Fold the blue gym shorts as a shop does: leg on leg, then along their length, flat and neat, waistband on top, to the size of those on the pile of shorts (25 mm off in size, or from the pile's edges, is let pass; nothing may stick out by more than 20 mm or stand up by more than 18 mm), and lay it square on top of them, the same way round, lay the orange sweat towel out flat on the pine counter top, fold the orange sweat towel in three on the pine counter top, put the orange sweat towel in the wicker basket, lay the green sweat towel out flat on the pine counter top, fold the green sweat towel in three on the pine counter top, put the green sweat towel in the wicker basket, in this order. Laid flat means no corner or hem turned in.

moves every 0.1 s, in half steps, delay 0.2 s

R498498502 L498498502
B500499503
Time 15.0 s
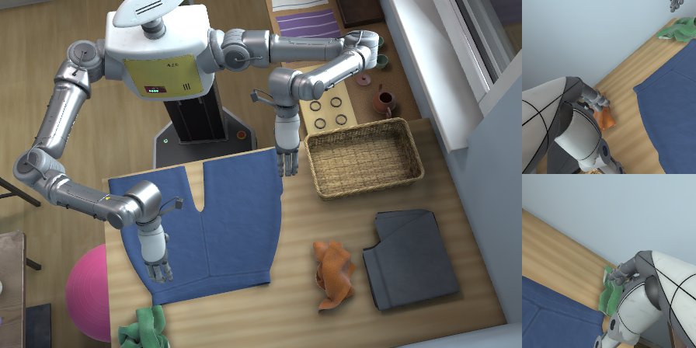C568 R413821314500600500505500400103t509490633i525612635m507613635r489613631e329782369 L499802384500600500495500600104t509510633i525388635m506387635r489387631e560783461

B499496512
B498491523
B496486535
B495482546
B495478555
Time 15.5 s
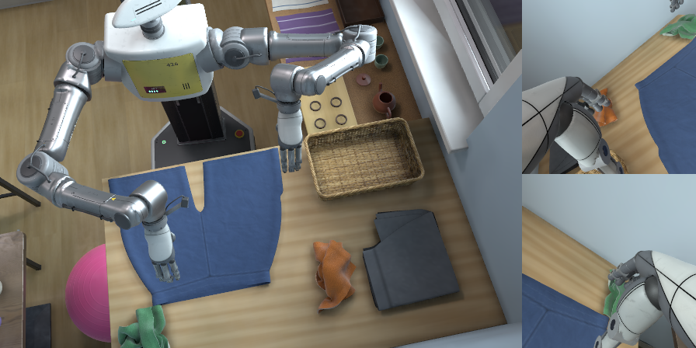C568 R419821315500600500510500400103t509490633i525612635m507613635r489613631e332782367 L502803389500600500490500600104t509510633i525388635m506387635r489387631e559783467

B495475563
B494473570
B494471575
B494469578
B494469580
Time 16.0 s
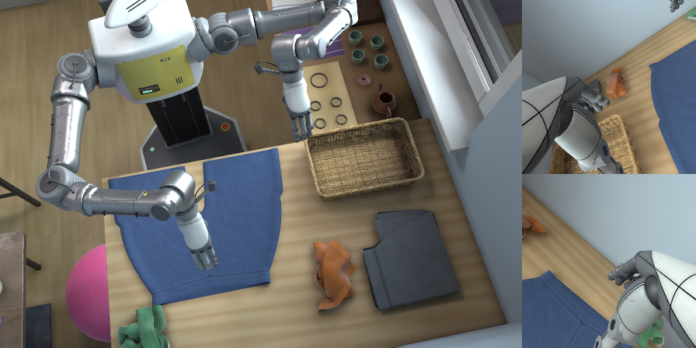C568 R448821326500600500535500406103t509490633i525612635m507613635r489613631e352782353 L509802419500600500465500594104t509510633i525388635m506387635r489387631e544783510

B493469580
B494470576
B494472572
B495474566
B495477559
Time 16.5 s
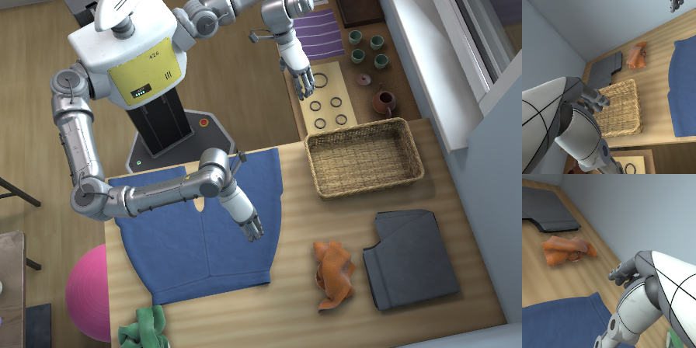C568 R473821344500600500558500418103t509490633i525612635m507613635r489613631e371782346 L508802449500600500442500582104t509510633i525388635m506387635r489387631e522783544

B495481549
B496485539
B497489528
B499494516
hold
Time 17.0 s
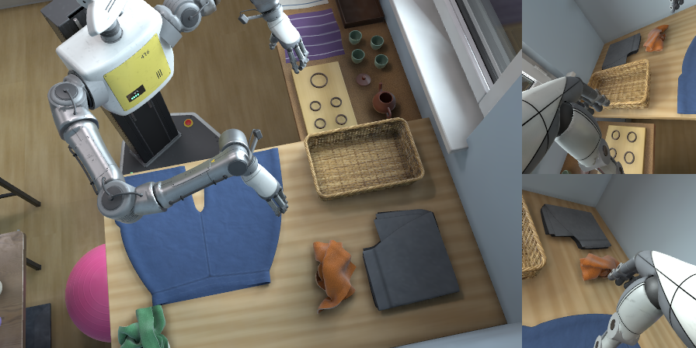C568 R489821361500600500572500431103t509490633i525612635m507613635r489613631e390782344 L503802471500600500428500569104t509510633i525388635m506387635r489387631e497783568

hold
hold
hold
hold
hold
